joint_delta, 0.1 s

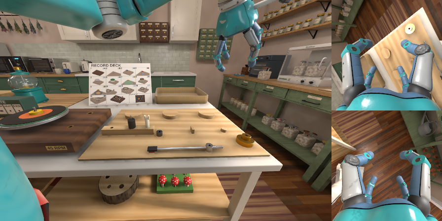R joints 64 91 -36 123 -96 92 -10, 439 -391 321, 47 -13 -87, -48 -86 -13, 76, tips 0 -45 123, 44 0 123, 0 44 123, -45 0 123. L joints 81 48 -55 103 -113 85 -60, 549 128 279, 52 -16 -84, -59 -78 -22, 82, tips 0 48 123, 47 0 123, 0 -48 123, -47 0 123. Torso joints 458. Base. Head 40 23. Camera 147 60 267, 70 59 -39, 65 -76 0

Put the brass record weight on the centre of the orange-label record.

R500501501501501500501499t500500500i500500500m500500500r500500500 L500501500502500501501501t500500500i500500500m500499500r500500500 B526503458 E500500
